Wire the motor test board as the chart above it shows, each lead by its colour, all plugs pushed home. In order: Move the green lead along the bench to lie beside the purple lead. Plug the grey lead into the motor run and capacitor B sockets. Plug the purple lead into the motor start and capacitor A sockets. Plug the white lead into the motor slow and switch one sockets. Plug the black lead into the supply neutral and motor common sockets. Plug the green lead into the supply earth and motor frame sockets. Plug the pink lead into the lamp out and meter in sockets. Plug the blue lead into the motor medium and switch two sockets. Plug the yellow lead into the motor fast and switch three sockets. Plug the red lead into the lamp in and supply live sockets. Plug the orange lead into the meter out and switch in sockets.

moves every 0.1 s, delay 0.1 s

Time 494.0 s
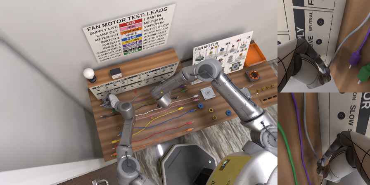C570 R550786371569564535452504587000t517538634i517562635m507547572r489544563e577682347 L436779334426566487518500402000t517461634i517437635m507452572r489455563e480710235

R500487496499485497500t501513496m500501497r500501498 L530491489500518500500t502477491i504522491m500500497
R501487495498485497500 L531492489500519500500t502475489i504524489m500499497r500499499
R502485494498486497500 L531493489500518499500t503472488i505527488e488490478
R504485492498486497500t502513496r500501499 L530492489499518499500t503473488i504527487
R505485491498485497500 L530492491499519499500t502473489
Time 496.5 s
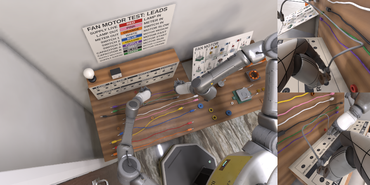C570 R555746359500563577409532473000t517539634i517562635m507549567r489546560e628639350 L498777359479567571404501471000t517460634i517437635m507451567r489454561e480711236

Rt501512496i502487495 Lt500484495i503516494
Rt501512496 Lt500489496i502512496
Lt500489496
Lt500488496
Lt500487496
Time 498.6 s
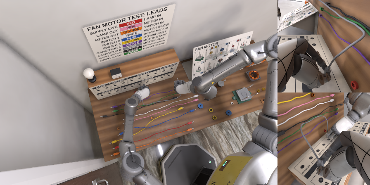C570 R555746359499563577410532472001t517538634i517562635m507549567r489546560e630639350 L497778362479567571404500471000t517460634i519438635m507451567r489453560e484713241

L498499500t502473488
L497499499t502473488
L499498499t502473488
L500499499t502473488
L500499499t502473488
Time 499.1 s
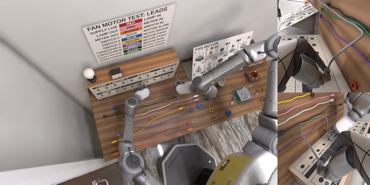C570 R555746359499564577410532472001t517538634i517562635m507549567r489546560e630639350 L497778362479567571404500471000t517460634i517438635m507451567r489453560e484712240

L500499498t502473488
Lt502473488
L499499499t502475489i505524489
L499499500t501483494i503517494
Lt500487496i502513496
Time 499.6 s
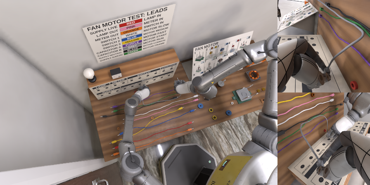C570 R555746359499564577410532472001t517538634i517562635m507549567r489546560e630639350 L496778362479567571404500471000t517460634i517438635m507451567r489453560e483713240

Lt501484494i503516494
R500499499 L500500501t501481493i504519492
L500500500t501477491i504522490
L499499498t502475490i504524489
L499499498t502472488i503526487
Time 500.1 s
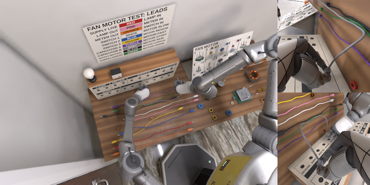C570 R555746359499564577410532472001t517538634i517562635m507549567r489546560e630639350 L496779362479567571404500471000t517461634i519438635m507451567r489453560e484713240

L499499498t502472488
L500497498t502472488i505526488
Lt502474489i504524489
L500498500t501482494i502516494
Lt500488496i501511496
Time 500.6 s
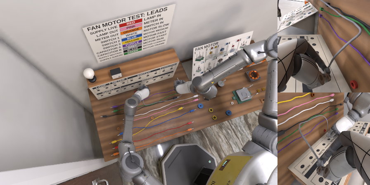C570 R555746359499564577410532472001t517538634i517562635m507549567r489546560e630639350 L496778362479567571404500471000t517461634i518438635m507451567r489453560e483712240

L500499500t500487496
L499499501t501487496
L499499501t501487496
Lt501487496
L499499501t501484495i502514495
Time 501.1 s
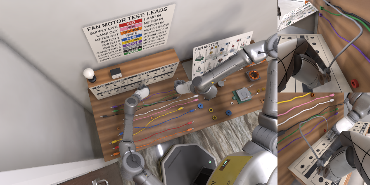C570 R555746359499564577410532472001t517538634i517562635m507549567r489546560e630639350 L496778363479567571404500471001t517461634i517438635m507451567r489453560e484713241

Lt501481493i503517493
L499499501501501500500t502478492i504520492
Lt502475490i504522490
L500499500t502473488i503525488
L500499500t503472488i502527487
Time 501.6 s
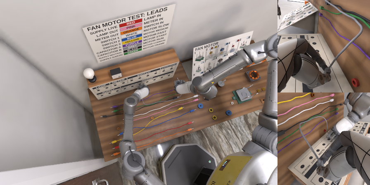C570 R555746359499564577410532472001t517538634i517562635m507549567r489546560e630639350 L495778364479566572404501472000t517461634i521438635m507451567r489453560e485713241

L500499500t503473488
L500499501t503473488
L499499501t503472488i505526488
L499499501501500500500t503472488
Lt503473488
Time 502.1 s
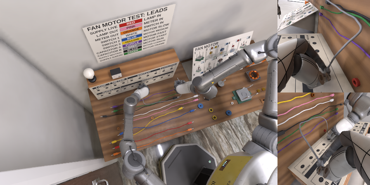C570 R555746359499564577410532472001t517538634i517562635m507549567r489546560e630639350 L495778365480566572404501472000t517460634i517438635m507451567r489453560e486714242

L499499501t503473488
L499499502t503473488
L499499502500501500500t503473488
Lt503473488
L498499502t503473488
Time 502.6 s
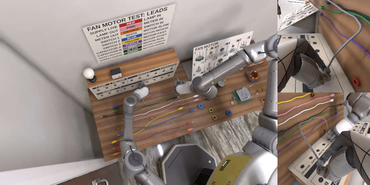C570 R555746359499563577410532472001t517538634i517562635m507549567r489546560e630639350 L495778365480566572404501473000t517460634i517438635m507451567r489453560e486714243

Lt503473488
L499499501t503473488
Lt503473488
L500499499500500500500t503473488
Lt503473488
Lt502473488
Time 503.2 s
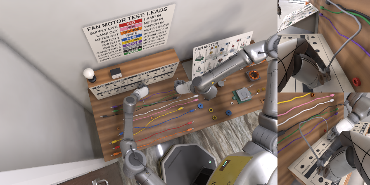C570 R555746359499564577410532472001t517538634i517562635m507549567r489546560e630639350 L495778365481566572404501473000t517460634i517438635m507451567r489453560e486714243

Lt502473488
Lt502473488
L500499500t502473488
L500499502500498501500t502473489
L499499504500497501500t502473489
L498499505t502474489
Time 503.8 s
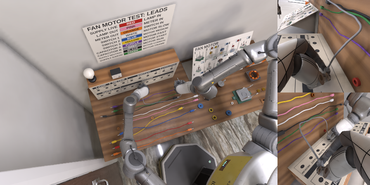C570 R555746359499563577410532472001t517538634i517562635m507549567r489546560e630639350 L495778365480567572404501472000t517460634i517438635m507451567r489453560e486714243

L498499505t502474488
L498499505t502474488i505525488
L498499504t502474489
Lt502474489
L498499504t502474490
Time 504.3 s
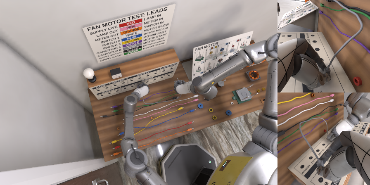C570 R555745359499563577410532472001t517538634i517562635m507549567r489546560e630639350 L495778366479567571404501471000t517460633i517438635m507451567r489453560e488714244

Lt502474489i505525489
Lt503473489
Lt502481493i503518493
L498499503t501494498i501505498
R500500501 L499499502t500501500i500500499
R499500504 L500499501i500500499
R498501507 L501498498t500501500i500501500
R496502509 L502496495t500501500i500499500
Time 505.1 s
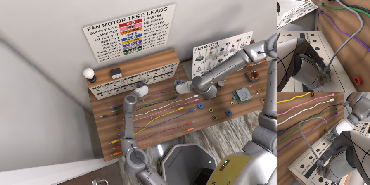C570 R555746360499564577410532472001t517538634i517562635m507549567r489546560e630639350 L495778367479567571404501471003t517462634i517436634m507451567r489453560e488714244

R495503511 L503495491t500503500i500498500
R494504515 L505492485
R494505517 L507488479
R494506517 L509485471t500502500m500499503r500502505
R494506516 L512483465i500499501m500502507
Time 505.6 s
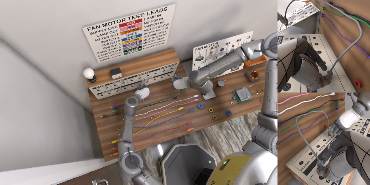C570 R552748368499564577410533472001t517538634i517562635m507549567r489546560e629641351 L497775361478566572404500471007t516465634i517434634m507451567r489453560e482710238

R495505513 L512483464i499498501m500504507r500501506
R497504510 L511485467m500501505r500501506
R498503506 L509489475499500500500m500499504r500501505
R499501504 L506493484m500499504r500501504
Lt500501501m500501504
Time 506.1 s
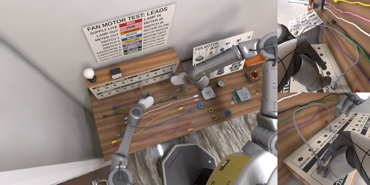C570 R550752376499564577410533472001t517538634i517562635m507549567r489546560e627643352 L502767344478566571405500470008t516467634i516431635m507453576r489456569e471701224

L501499497m500500502
R500499499 Lm500500502
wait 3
R500499498
R500499497
hold
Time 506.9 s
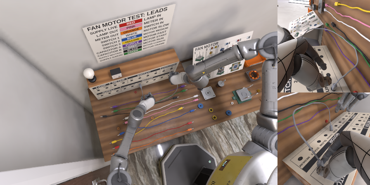C570 R549752376499564577410532472001t517538634i517562635m507549567r489546560e626643353 L503767343478567571405500470009t516468635i516432635m507453580r489456571e470700223

hold
R500498499
R500498501
R499497504
R499498504
